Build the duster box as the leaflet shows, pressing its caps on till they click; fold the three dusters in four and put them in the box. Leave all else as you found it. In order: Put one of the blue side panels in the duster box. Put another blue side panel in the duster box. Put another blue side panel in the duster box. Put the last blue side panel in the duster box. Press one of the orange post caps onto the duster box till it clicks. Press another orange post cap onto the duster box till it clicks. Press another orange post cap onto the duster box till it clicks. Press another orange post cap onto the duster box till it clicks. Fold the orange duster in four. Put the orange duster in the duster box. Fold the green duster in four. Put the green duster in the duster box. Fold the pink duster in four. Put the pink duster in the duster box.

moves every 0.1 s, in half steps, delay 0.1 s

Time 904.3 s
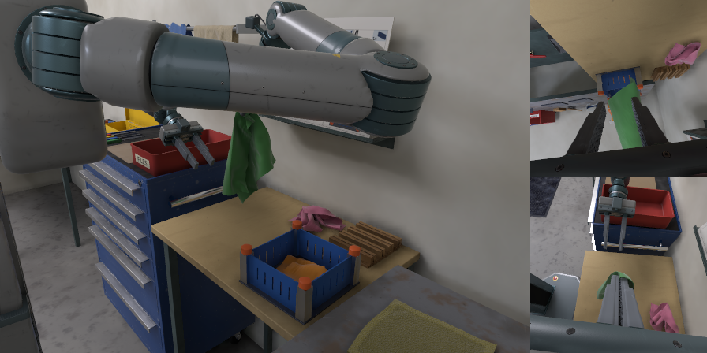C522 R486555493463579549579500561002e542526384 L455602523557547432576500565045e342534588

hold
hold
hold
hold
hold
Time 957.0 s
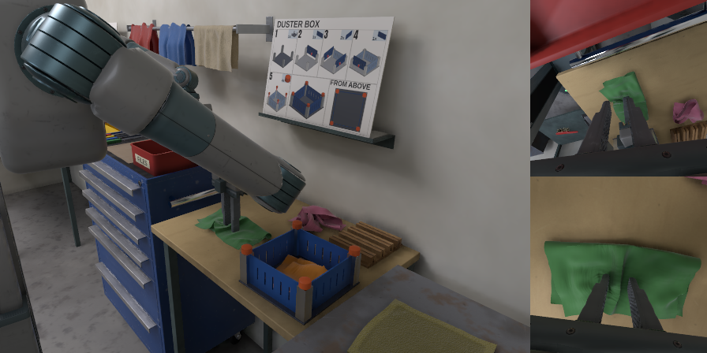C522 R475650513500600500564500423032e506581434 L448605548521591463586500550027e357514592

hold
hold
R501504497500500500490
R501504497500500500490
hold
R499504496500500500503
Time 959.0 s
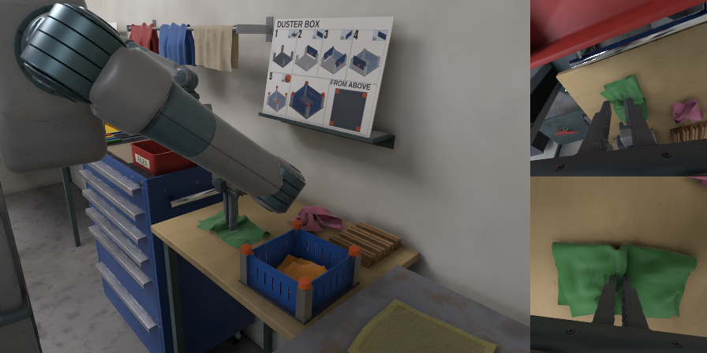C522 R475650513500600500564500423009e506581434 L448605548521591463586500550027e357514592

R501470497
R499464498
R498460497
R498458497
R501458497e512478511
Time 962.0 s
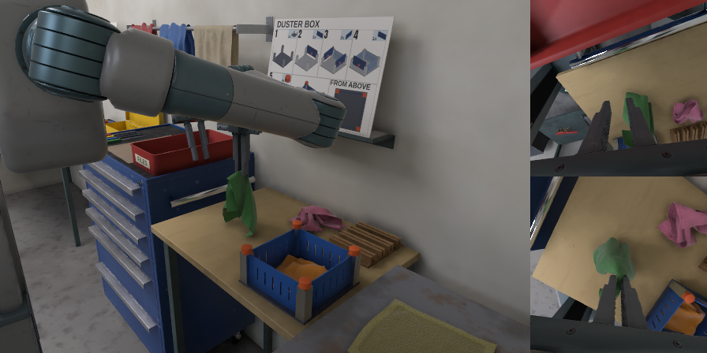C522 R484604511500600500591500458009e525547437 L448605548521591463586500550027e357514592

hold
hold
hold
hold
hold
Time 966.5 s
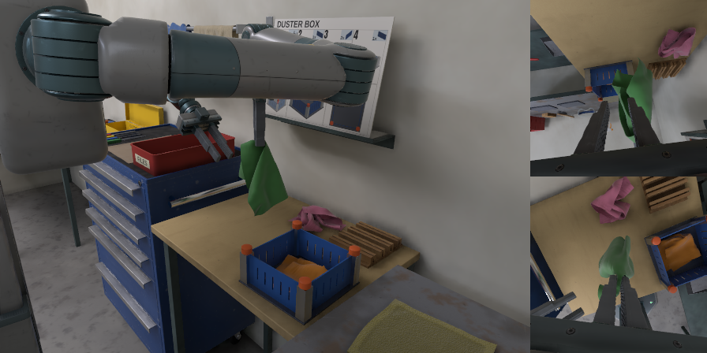C522 R497579500500600500523500403008e535524426 L471593515556554438574500567033e362527592

hold
hold
hold
hold
hold
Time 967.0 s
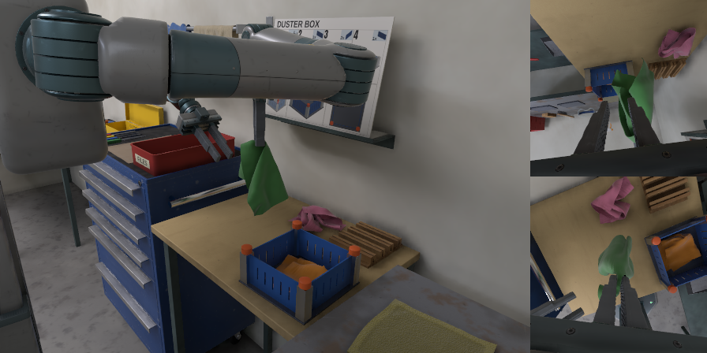C522 R497579500500600500523500403008e535524426 L471593515556555438574500567033e362527592

hold
hold
hold
hold
hold
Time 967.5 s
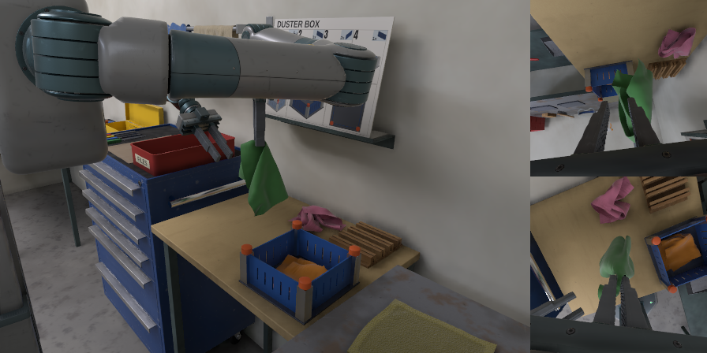C522 R496579500500600500523500403008e535524426 L471593515556555438574500567033e362527592

L503500493
L507502488
L516506481499500498500
L524510474499502498500e540510499
L529514468499504498500e552510498
L534516465499504498500
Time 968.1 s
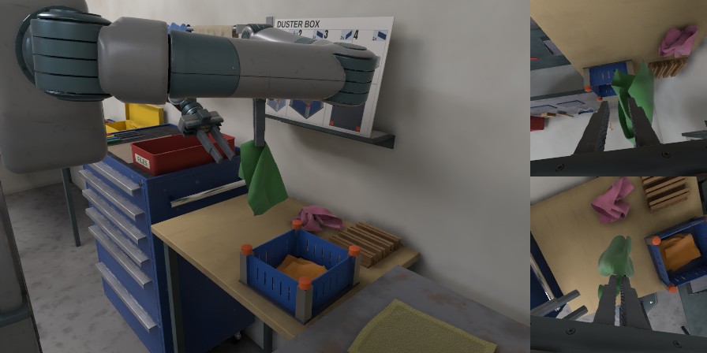C522 R496579500500600500523500403008e535524426 L473594513556554437574500567033e365527592

L534516465
L532516466499502498500
L526516468
L523516470500502500500
L519514475
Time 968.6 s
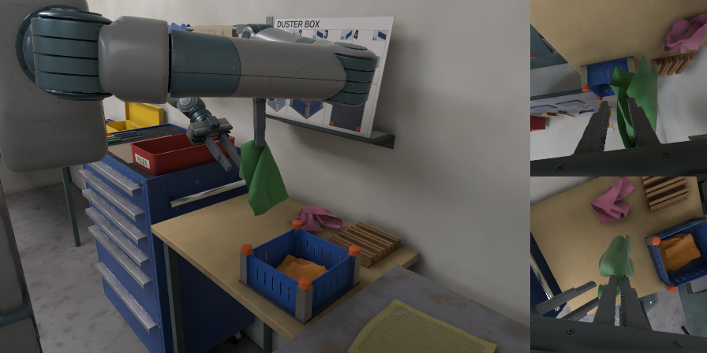C522 R497579500500600500523500403008e535524426 L480598506555553436576500565033e377529591

L517514476
L516512477
L514510478
L510508483
L505506487
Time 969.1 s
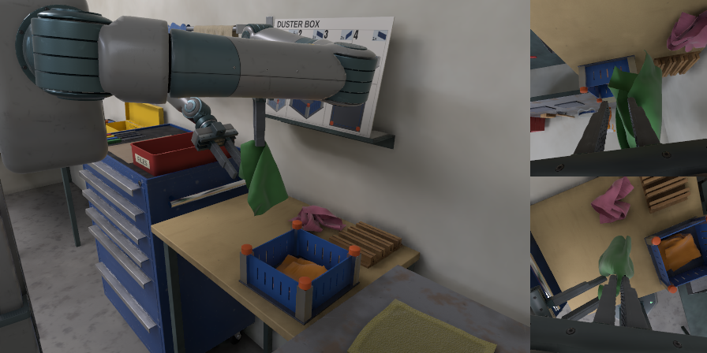C522 R497579500500600500523500403008e535524426 L484601502555553435576500565033e384530590

hold
hold
hold
L499498496
hold
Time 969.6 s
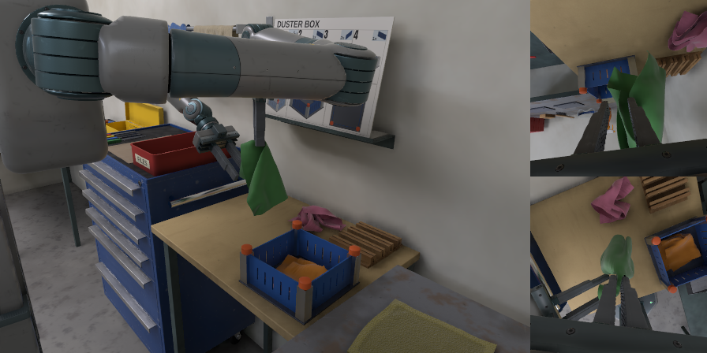C522 R496579500500600500523500403008e535524426 L485602501555553435576500565033e386529590

hold
hold
hold
L498498494500500500481
hold
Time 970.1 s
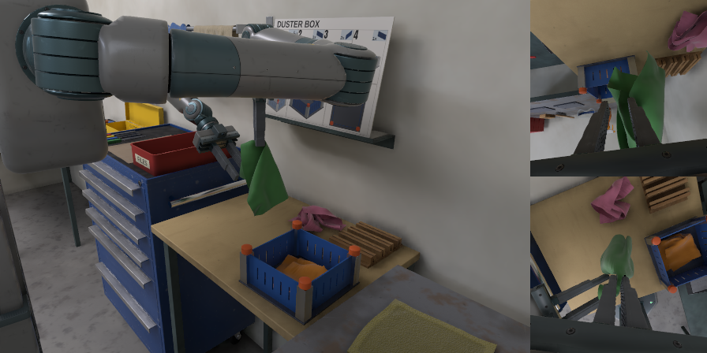C522 R497579500500600500523500403008e535524426 L485602501555553435576500565033e386529590

hold
hold
L499498496500500500486
hold
hold
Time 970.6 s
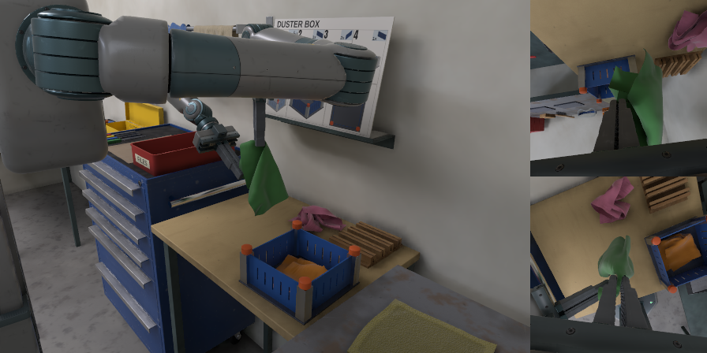C522 R497579500500600500523500403008e535524426 L485602501555553435576500565002e386530590

hold
hold
hold
hold
hold
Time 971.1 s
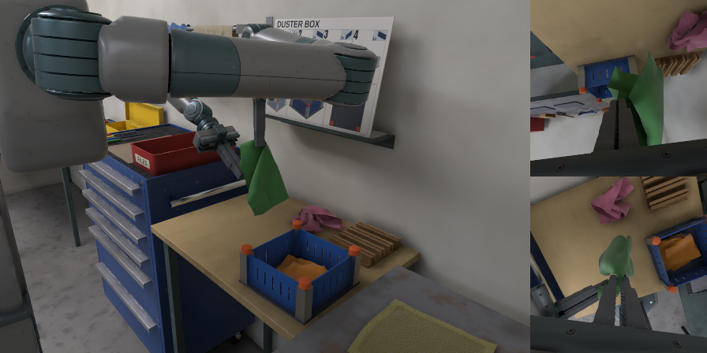C522 R497579500500600500523500403008e535524426 L485602501555553435576500565002e386530590

L498498494
hold
hold
hold
hold
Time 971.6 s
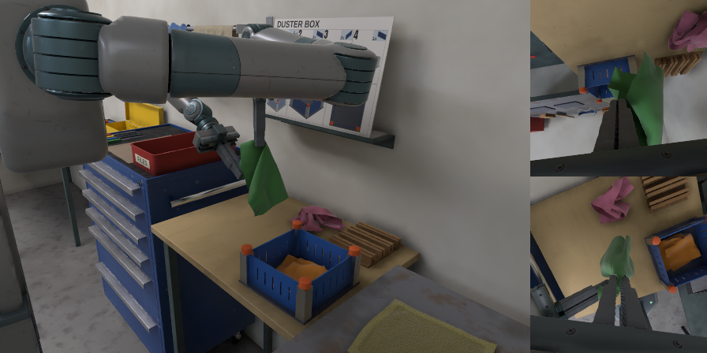C522 R497579500500600500523500403008e535524426 L485602501555553435576500565002e386530590

hold
hold
hold
hold
hold
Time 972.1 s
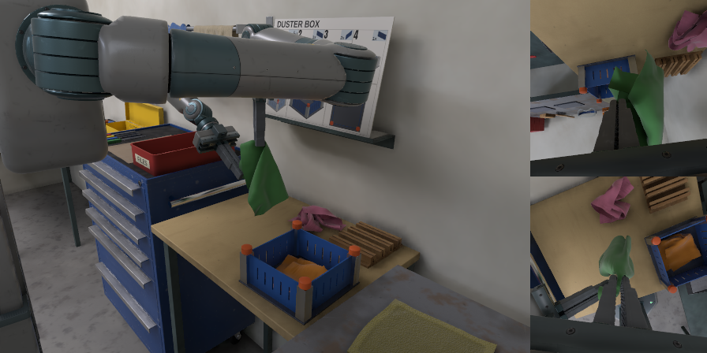C522 R497579500500600500523500403008e535524426 L485602501555553435576500565002e386530590

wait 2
L496492498503500501500
L492486503504500502500
L486474512506500505500
L480464521510500508500e495440506
L473452528512500511500e490420507
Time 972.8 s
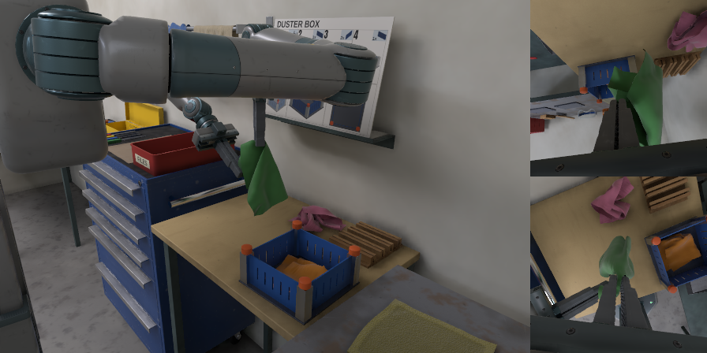C522 R497579500500600500523500403008e535524426 L484600502554554436576500565002e386526590

R499498498500500500504 L468444531515500511500e480414506
L468436531516500513500e479416502
R498500497500500500510 L472434529517500515500e477424501
L476434526519500516500e488426496
R499498496 L481440522517500515500e489434495
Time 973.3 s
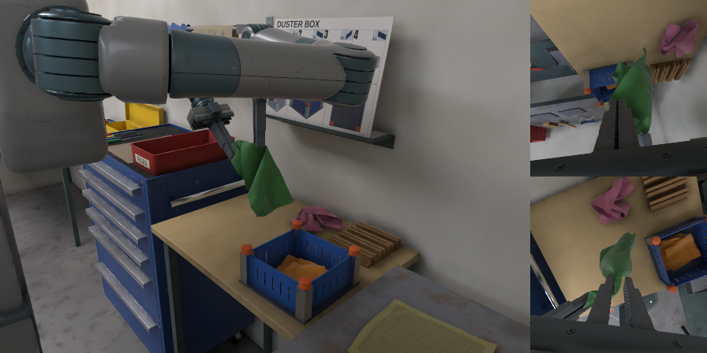C522 R496579500500600499523499403019e535524426 L478589509550565442576500565002e382508591

L484450516513500513500
R501498497500500500508 L490462510511500509500
L493474505
R501498497502498499506
R501498494502494499500 L496490501502500503500
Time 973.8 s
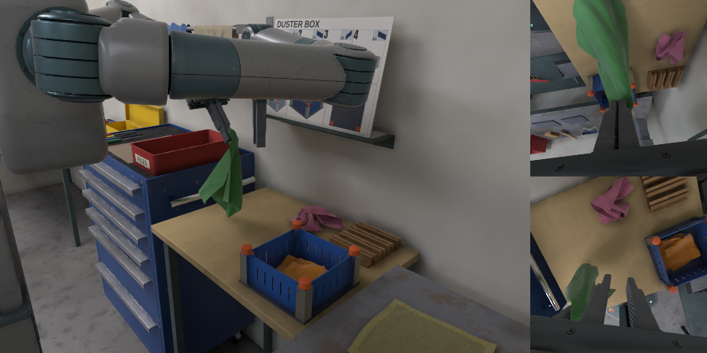C522 R497579500500600499523499403027e535524426 L476579513544574449576500565002e380497590

R502496492503488498500 L496488501504500502500
R505494487504478495500 L493482505506500505500
R508492483506470491500 L490476507510498508500
R511490480507464488500 L490470510511498509500
R511490480508460487500 L489468512512498511500
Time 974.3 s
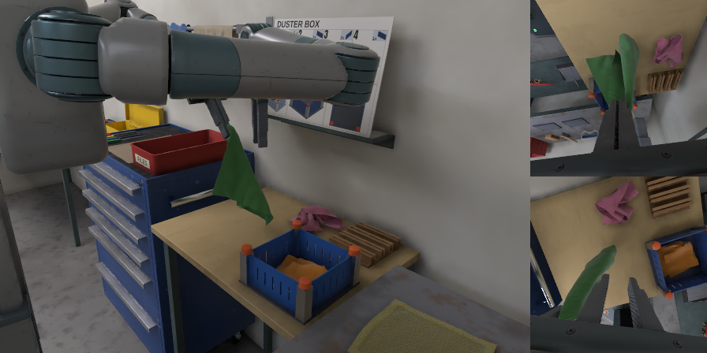C522 R497578499503600502534501406033e536524424 L475577514542577451576500565002e380494590

R511490480508456487500 L487466513512500511500
R511490480508456487500 L487466513512500511500
R511490480507456488500 L489466515512500511500
R511490480507456488500 L487466513513498513500
R509492482509456489500 L489468512513498513500
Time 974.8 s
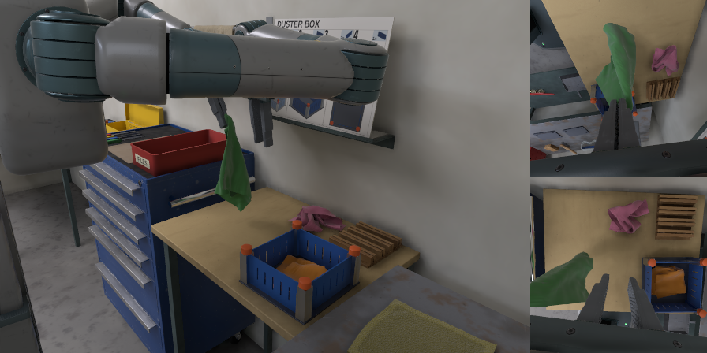C522 R500577496510599510561501421033e538522418 L472570518536584458576500566002e379486588

R507496485512456489500 L490468510514498510500e513454484
R505504487513456491500 L491472508514500510500
R502510492516456491500 L493476507512500511500
R500514493517456493500 L493480505512498511500
R498516494518458495500 L495482503512498511500
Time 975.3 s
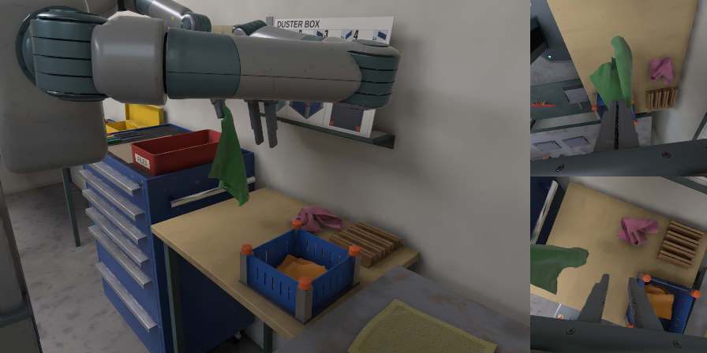C522 R502577493513597522583501444033e540523409 L470564521529590467575500566002e381477585

R497516495518458495500 L495482503512498511500
R497518495520458494500 L495482503512500511500
R497518495520458494500 L495480503511500509500
R494518495520458494500 L495480503511500509500
R494516495518458495500e501520431 L495482503511498509500
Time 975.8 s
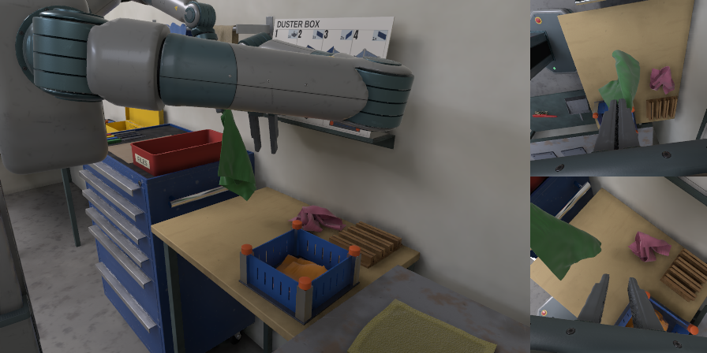C522 R501581492508592538596503473033e541529396 L469561522522594475575500567002e386471581

R494516495518456495500 L493482505512498511500
R493518497519456496500 L495484503511498509500
R490522500519458496500 L495486503508500509500
R486526505519458499500 L496488501506500505500
R484530509518458502503 L496490501505500504500
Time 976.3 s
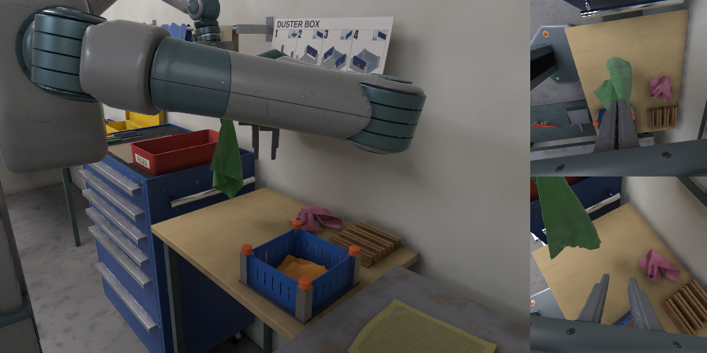C522 R500585492497586551600501504033e541534383 L469557523516597483574500567002e389465578

R480534514519458506500
R479534515519458506500
R477536516517456508500
R479534515517456508500
R479536515517458508500
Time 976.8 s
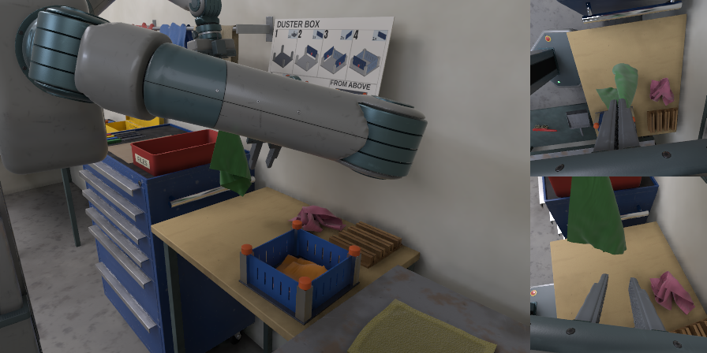C522 R497592495477579557594502535036e539540376 L469556523514598485574500567002e390464576

R479534515520458508500
R477532513519462506500
R481526511516466506500
R486520507512474504500
R489514505509482503500
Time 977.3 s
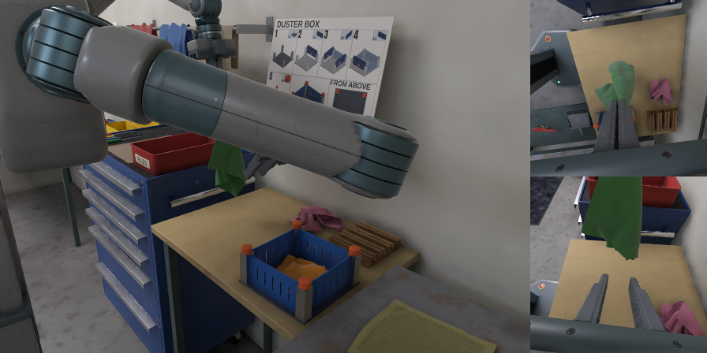C522 R493600498456570556579501561036e537547376 L469556523514598485574500567002e390464576

R492506503506490501500
hold
R497500499500498500500
hold
hold
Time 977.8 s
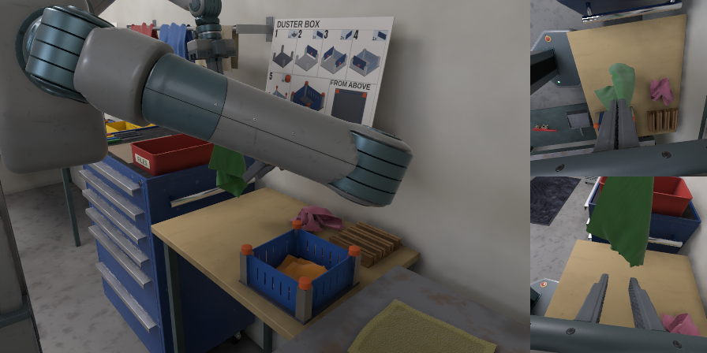C522 R491602498450567555574500567036e536550377 L469556523514598485574500567002e390464576

hold
hold
hold
R496498498 L497500502
hold
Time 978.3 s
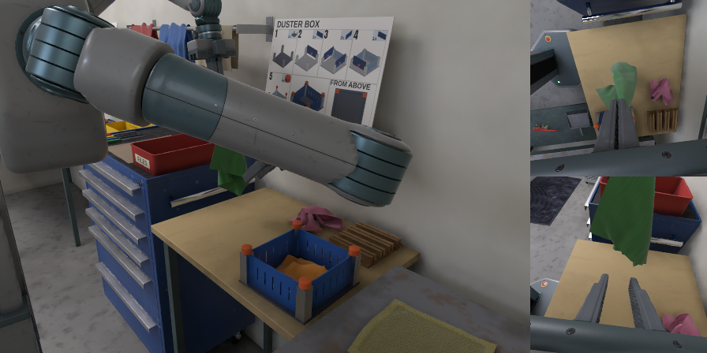C522 R491602499450567555574500567036e536550377 L469556523514598485574500567002e390464576

R497498499
hold
hold
R497498499
hold
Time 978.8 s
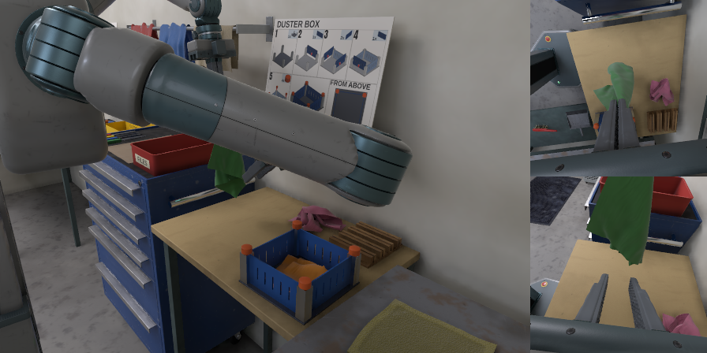C522 R491602499450567555574500567036e536550377 L468557524514598485574500567002e390464577

hold
hold
hold
hold
hold
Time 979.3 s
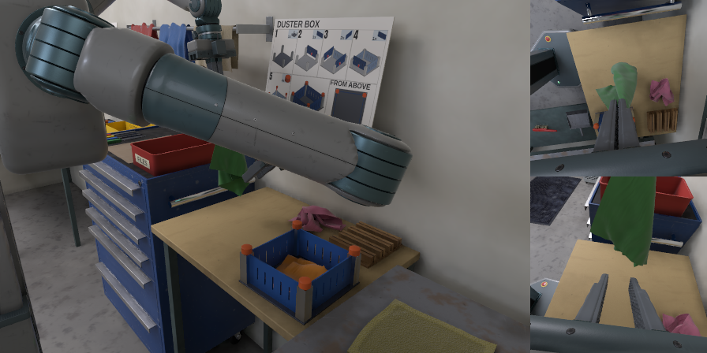C522 R491602499450567555574500567036e536550378 L468557524514598485574500567002e390464577

hold
hold
hold
hold
hold
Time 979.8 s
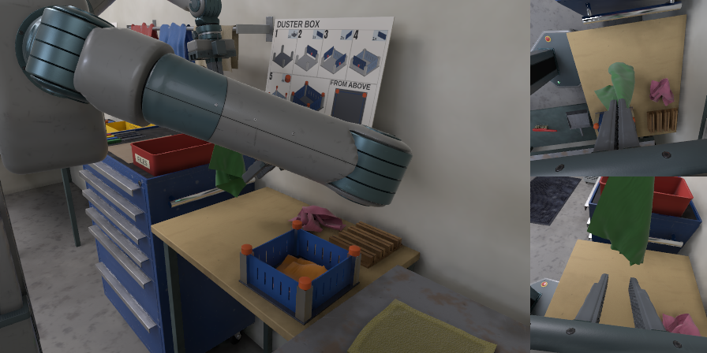C522 R491602499450567555574500567036e536550378 L468557524514598485574500567002e390464577

hold
hold
hold
hold
hold
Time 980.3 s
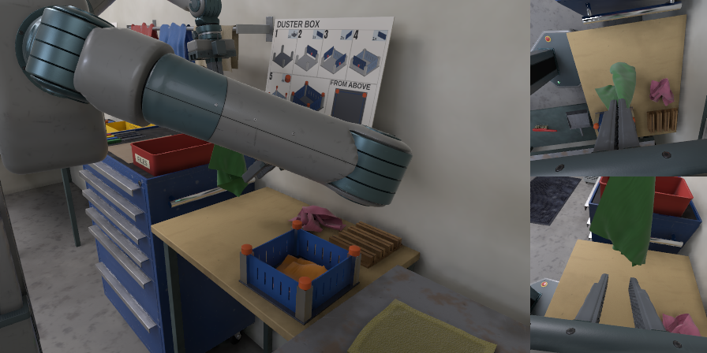C522 R491602499450567555574500567036e536550378 L468557524514598485574500567002e390464577

hold
hold
hold
hold
hold
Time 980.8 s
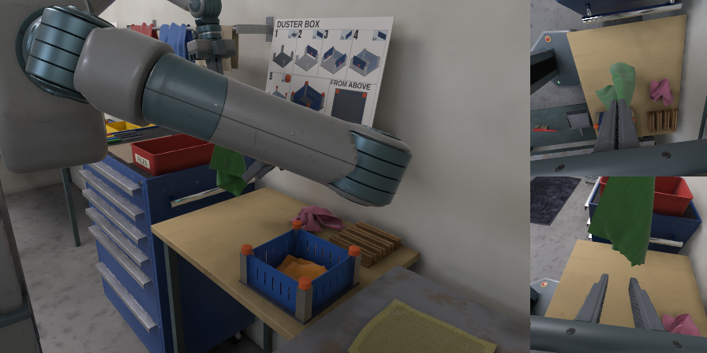C522 R491602499450567555574500567036e536550378 L468557524514598485574500567002e390464577

hold
hold
hold
hold
hold
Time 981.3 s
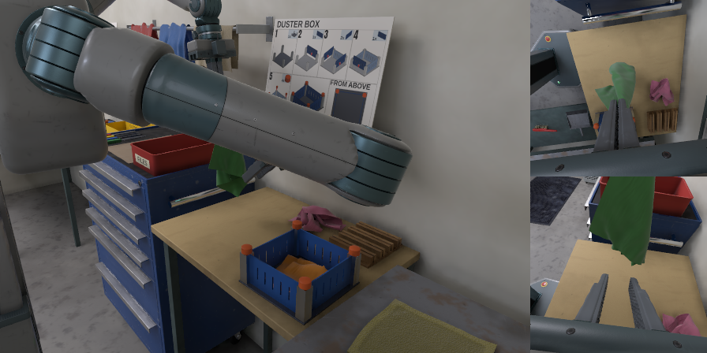C522 R491602499450567555574500567036e536550378 L468557524514598485574500567002e390464577

hold
hold
hold
hold
hold
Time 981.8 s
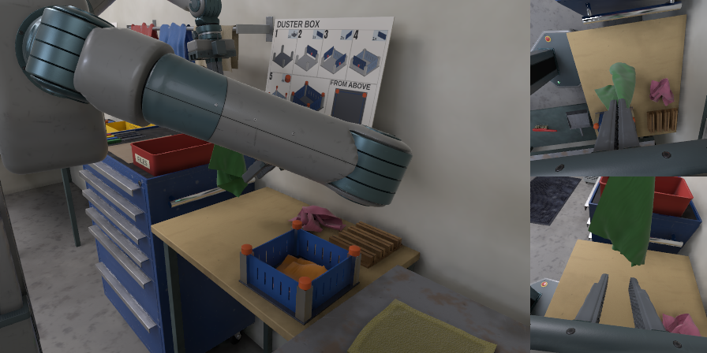C522 R491602499450567555574500567036e536550378 L468557524514598485574500567002e390464577

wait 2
R498496497 L497498499500496500500
R498496497501502502500 L496498498500492500500
R497494495503504501500e500496493 L496498498500486500500
R494492495504506502500e501494487 L495498496500478500500
R493488493505508504500e499498481 L494498495500470500500
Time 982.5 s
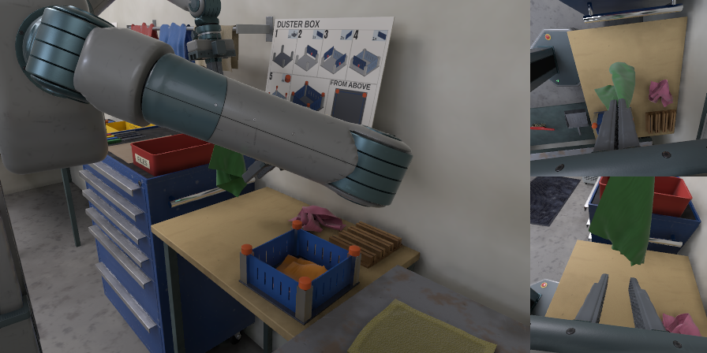C522 R491601498450566556574500567036e536550377 L468557524515598485571500570002e390463576

R492488491505510504500 L494498495500466500500
R490488490506510505500 L494498495500464500500e500476486
R492488488506510505500 L493498497500462500500e501474484
R493488490506512505500 L492498496500462500500
R492486491506512505500 L492498496500462500500e503490493
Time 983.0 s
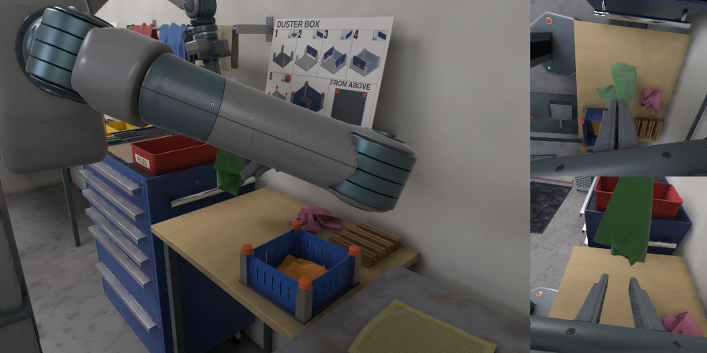C522 R490599497452563561579500562036e536550372 L467557523517598489553500585002e389459574

R492488491507512503500 L493498497500462500500e504504502
R490486492507510503500 L493498497500462500500
R491488497507510503500 L493498497502462499500
R490486500506512505500 L492498496502462499500
R488486503506514505500 L492498496500462500500
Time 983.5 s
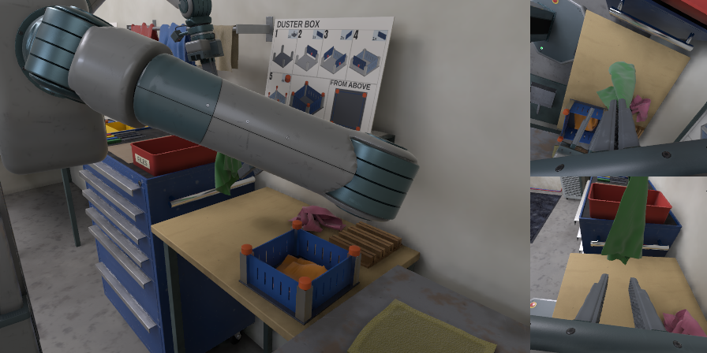C522 R489597495456559568584499555036e534550366 L466557523520598494527500596002e390457572

R484484509508514504500 L492498496500462500500
R482484512507514503500 L493498497500462500500e511496495
R481484515507514503500 L493498497500462500500e511508505
R480484516507514503500 L493500497500462500500
R480484516508516504500 L493500497499462498500
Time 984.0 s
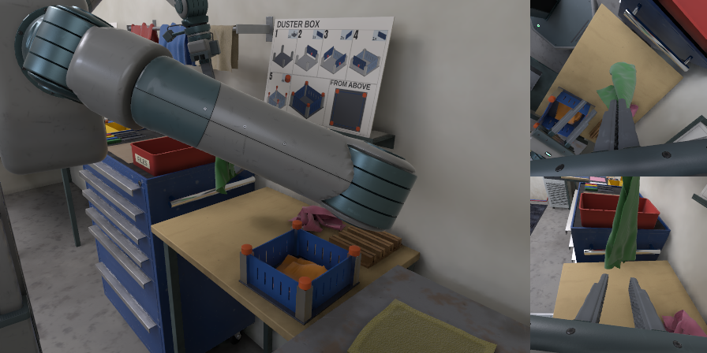C522 R486594497461554575589500546036e533553365 L465556522521598500500500600002e391454570

R481482515508516504500 L492500496500462500500
R482482512507516503500 L492498496500462500500
R483484511507514503500 L492498496500466500500
R485486510507512503500 L493498497502470499500
R488488511506510501500 L493498497502476499500
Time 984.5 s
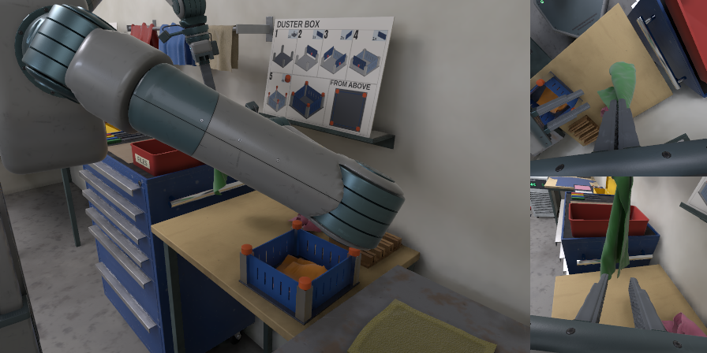C522 R483591500469550581593500536036e530560365 L464557521520598505473500596002e394452568

L494498499500484500500
R495494503503504501500 L496498498500490500500
hold
hold
R497498499500500500500
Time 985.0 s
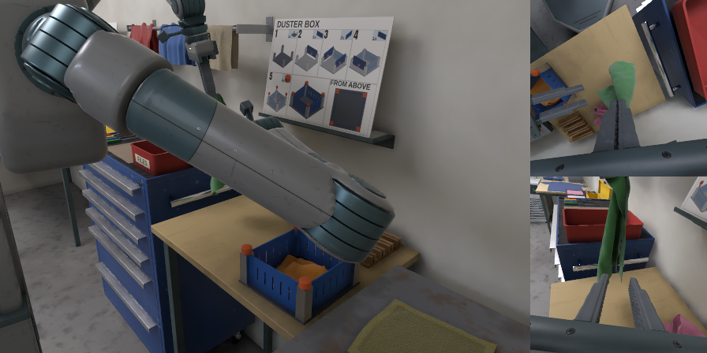C522 R481590502472547584595500532036e528565365 L464557521519598508462500592002e395450566

hold
hold
hold
hold
hold
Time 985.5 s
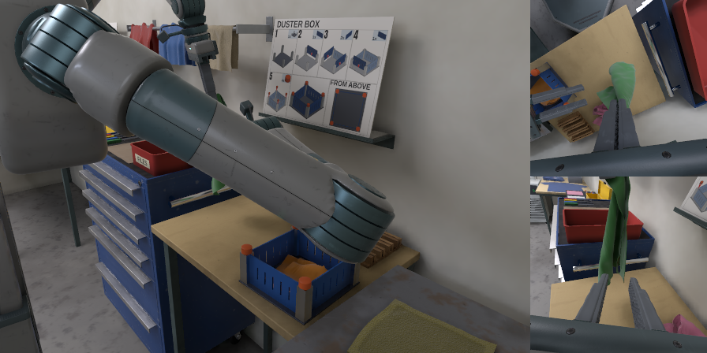C522 R481590502472547584595500532036e528565365 L464557521519598508462500592002e395450566

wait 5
R498500501500498500500
R498502504500494500497e511482509
R496506512503488501500e519472516
R498510518503484501497
R498512526503480501500
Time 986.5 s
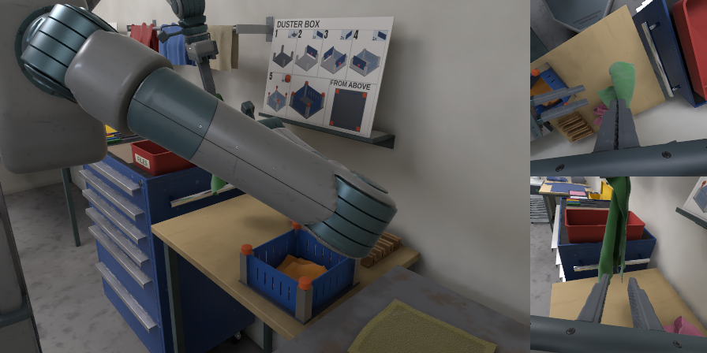C522 R481590503469547583594500535033e529563366 L464557521519598508462500592002e395450566

R499514527503478501500
R498514528503480501500
R495514528503486501500
R491512526503492501500
R487512523
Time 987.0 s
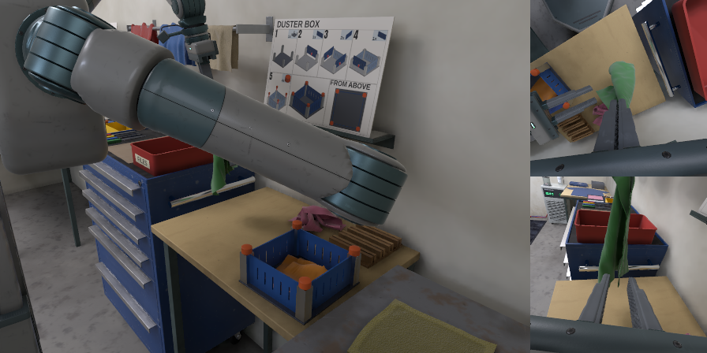C522 R481593508458545579588500547031e534555374 L464557521519598508462500592002e395450566

R486510522500498500500
R486508519
R489506515
R492504510
hold
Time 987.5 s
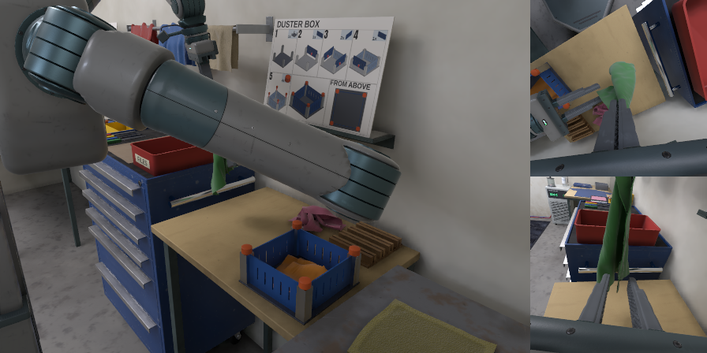C522 R479596513456544578587500549031e534557379 L464557521519598508462500592002e395450566

hold
hold
R496498501500500500483
hold
hold
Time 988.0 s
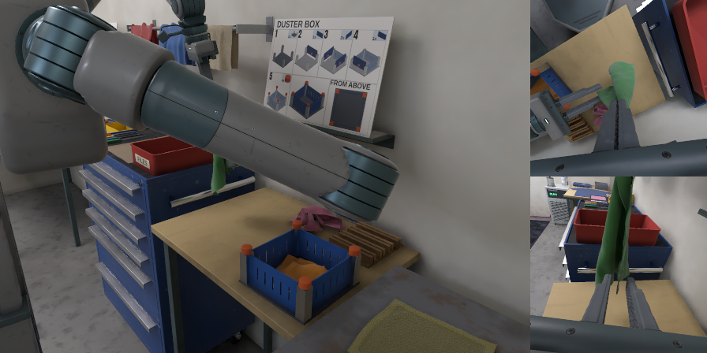C522 R479596514456544578587500549014e533558380 L464557521519598508462500592002e395450566

hold
R496498498500500500486
hold
hold
R499498498
